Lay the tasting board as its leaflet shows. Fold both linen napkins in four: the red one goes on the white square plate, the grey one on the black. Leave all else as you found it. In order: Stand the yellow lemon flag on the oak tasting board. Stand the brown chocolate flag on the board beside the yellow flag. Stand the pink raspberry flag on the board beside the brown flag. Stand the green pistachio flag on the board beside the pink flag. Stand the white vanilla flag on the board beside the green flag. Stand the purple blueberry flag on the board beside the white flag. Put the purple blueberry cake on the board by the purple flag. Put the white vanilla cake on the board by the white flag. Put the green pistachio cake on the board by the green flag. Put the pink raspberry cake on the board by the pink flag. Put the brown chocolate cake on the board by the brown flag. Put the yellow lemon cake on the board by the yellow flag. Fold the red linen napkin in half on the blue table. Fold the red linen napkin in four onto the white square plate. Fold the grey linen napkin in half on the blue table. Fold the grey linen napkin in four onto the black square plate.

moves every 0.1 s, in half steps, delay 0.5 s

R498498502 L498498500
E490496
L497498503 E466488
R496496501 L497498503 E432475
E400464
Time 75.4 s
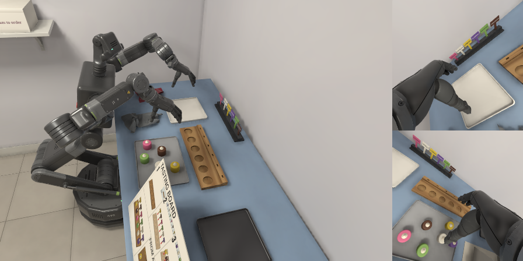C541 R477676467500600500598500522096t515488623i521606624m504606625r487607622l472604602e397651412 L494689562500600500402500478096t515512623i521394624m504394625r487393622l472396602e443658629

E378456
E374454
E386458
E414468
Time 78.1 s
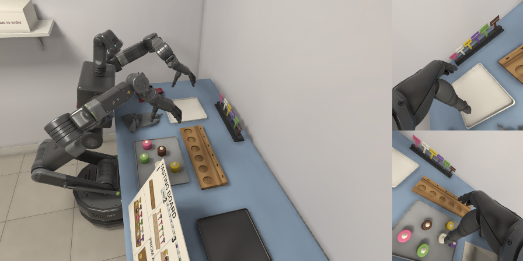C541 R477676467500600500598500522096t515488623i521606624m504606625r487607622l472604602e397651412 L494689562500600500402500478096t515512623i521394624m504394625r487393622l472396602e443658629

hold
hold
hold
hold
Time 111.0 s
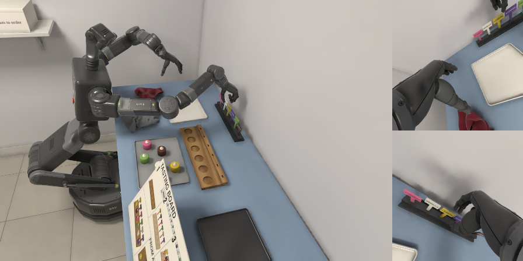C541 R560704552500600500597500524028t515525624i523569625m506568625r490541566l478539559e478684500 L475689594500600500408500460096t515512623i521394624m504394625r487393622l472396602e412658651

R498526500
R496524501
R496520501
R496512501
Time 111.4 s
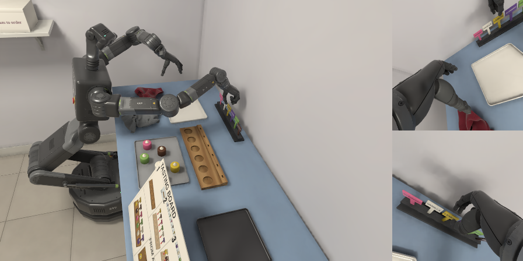C541 R563709554500600500597500526022t515530623i523567625m506566624r490540565l479539559e478685504 L475689595500600500408500460096t515512623i521394624m504394625r487393622l472396602e412658651

hold
hold
Rt500504500i500498500m500497500
Rt500506500i500496500m500495500
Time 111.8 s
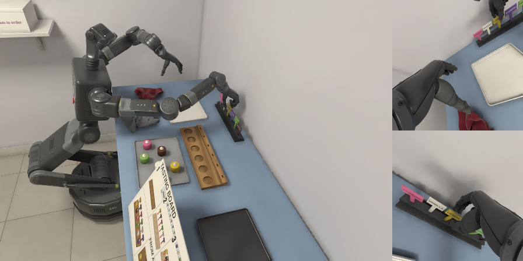C541 R563715554500600500597500526026t515526625i523567625m506567625r490540566l479539560e478689503 L475689594500600500408500460096t515512623i521394624m504394625r487393622l472396602e412658651

Rt500506500i500496500m500495500
Rt500505500i500496500m500495500
Rt500505500i500496500m500495500
Rt500505500i500496500m500495500
Rt500505500i500496500m500494500
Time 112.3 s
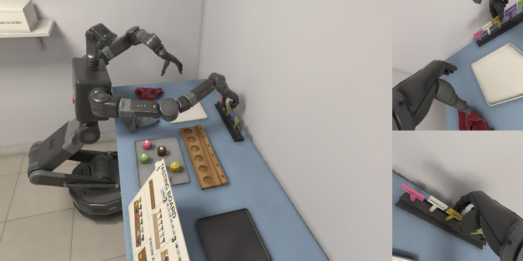C541 R563716554500600500597500526024t515527625i523567625m506567625r490540566l479539560e478690502 L475689594500600500408500460096t515512623i521394624m504394625r487393622l472396602e412658651

Rt500505500i500495500m500494500
Rt500505500i500495500m500494500
Rt500501500i500495500m500499500
Rt500507497i500498499m499497498
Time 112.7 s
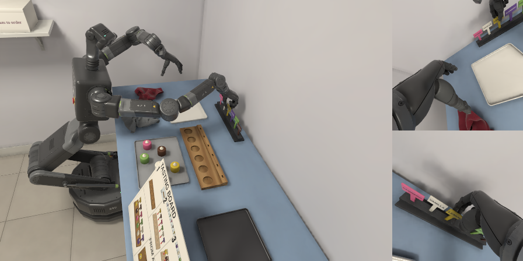C541 R563716554500600500597500526011t515534625i523561625m506560626r490540566l479539560e478690502 L475689594500600500408500460096t515512623i521394624m504394625r487393622l472396602e412658651

Rt501515494i499496498m499494496r500500498l500501498
Rt502522491i498493496m499490494r500500497l501500497
Rt503521491i498492496r500500497l501500497
Rm499490495r500500497l501501497
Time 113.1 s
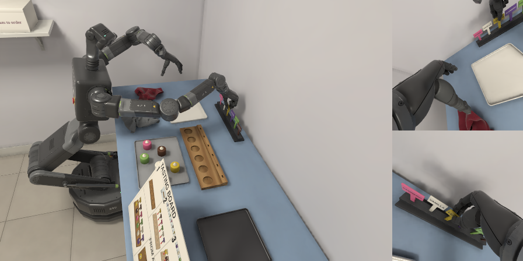C541 R563716554500600500597500526002t515538625i524556626m507554626r490540566l479539560e478690502 L475689594500600500408500460096t515512623i521394624m504394625r487393622l472396602e412658651

Rt502520492r500500497l501500498
Ri498491497r500500497l500500498
Rr500500497l500500498
hold
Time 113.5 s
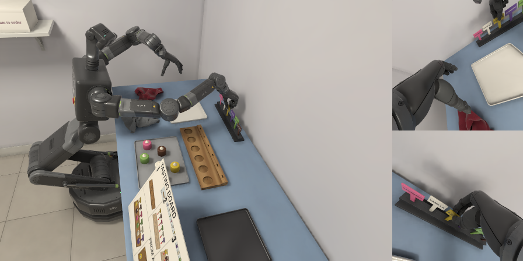C541 R563716554500600500597500526000t515540624i524555625m506553625r490540564l479539558e478690503 L475689594500600500408500460096t515512623i521394624m504394625r487393622l472396602e412658651

R496494501r500501498l500501498
R496488501
R496480501
R496472501r499501498l500501499
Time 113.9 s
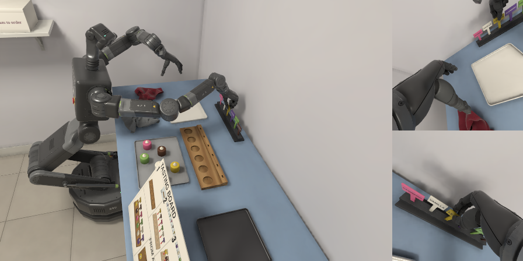C541 R563716554500600500597500526000t515541624i523556625m506553625r490540560l479540555e478690502 L475689594500600500408500460096t515512623i521394624m504394625r487393622l472396602e412658651

R496468502
R496466502
R496468502r500502499
R498470500
